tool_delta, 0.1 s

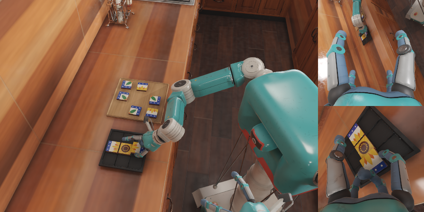R -86 1027 617, -64 76 11, 75 65 -14, 46, tips 0 -76 122, 32 0 126, 0 -17 79, -30 0 125. L 177 700 258, -34 67 66, 92 37 10, 126, tips 0 73 123, 73 0 123, 0 -73 123, -73 0 123. Base. Camera 1076, 0 77 63, 100 0 0

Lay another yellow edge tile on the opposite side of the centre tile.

R498503502500500500501t500499500i494500499m500500500r506500499 L500500500500500500500 B500500500
